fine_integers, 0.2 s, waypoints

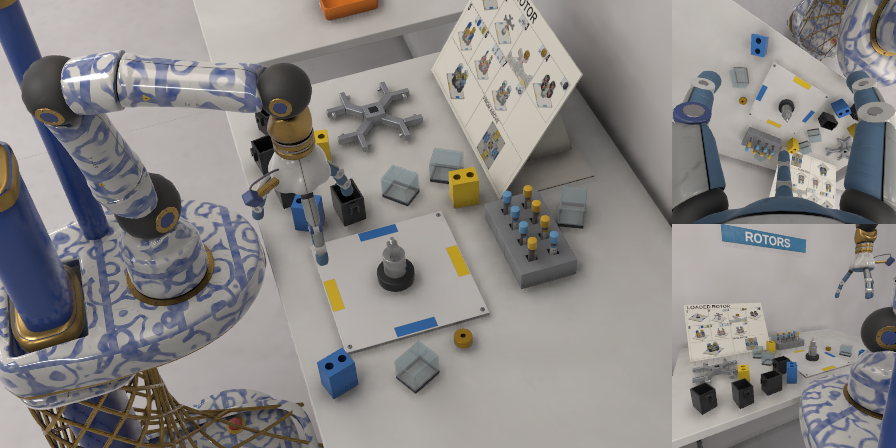R 301 -199 1219, 0 0 -100, 0 100 0, 142, tips 0 -81 147, 70 41 147, -70 41 147. Base. Camera 187 -1286 2358, 10 68 -73, 96 -26 -11
30112,-19894,121904,5,31411,-2,14210,0,-8145,14670,7034,4058,14678,-7032,4059,14679,0,0,0

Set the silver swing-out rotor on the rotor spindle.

30883,-16995,121904,-10,31412,5,12670,0,-6945,14670,6034,3458,14679,-6032,3459,14679,0,7,1
